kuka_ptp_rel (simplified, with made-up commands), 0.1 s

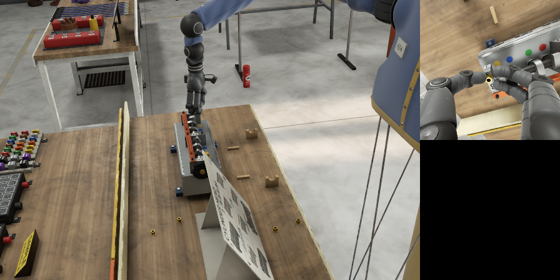R joints 94 70 -112 97 -72 -1 53, 677 -613 173, 0 -1 -100, 45 89 0, 12, tips 0 -18 159, 15 16 160, -15 17 160. Torso joints 878. Base. Camera 873 1090 1081, -12 -84 -52, -98 17 -5

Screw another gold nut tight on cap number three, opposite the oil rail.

PTP_REL {A1 0.11, A2 0.15, A3 -0.10, A4 0.00, A5 0.11, A6 0.06, A7 -10.32}
GRIP(11.9)
